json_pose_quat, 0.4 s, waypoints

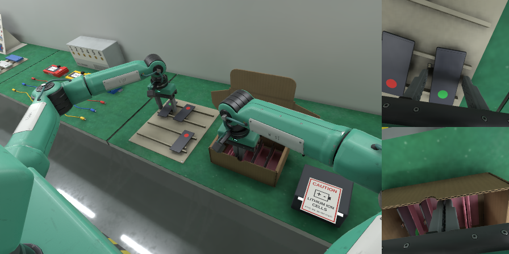R 564 -8 854, 6 1 -100, -11 99 0, 3. L 658 402 822, 0 0 -100, -21 98 0, 61. Base. Camera 159 -241 1449, 50 52 -69, 60 -78 -16
{"right": {"position": [0.564, -0.008, 0.854], "rotation": [0.029, -0.053, 0.998, 0.001], "gripper": 0.003}, "left": {"position": [0.658, 0.402, 0.822], "rotation": [0.001, 0.107, -0.994, 0.001], "gripper": 0.061}, "base": [0.000, 0.000, 0.000]}

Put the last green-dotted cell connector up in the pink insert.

{"right": {"position": [0.566, -0.008, 0.846], "rotation": [0.000, -0.054, 0.999, 0.001]}}
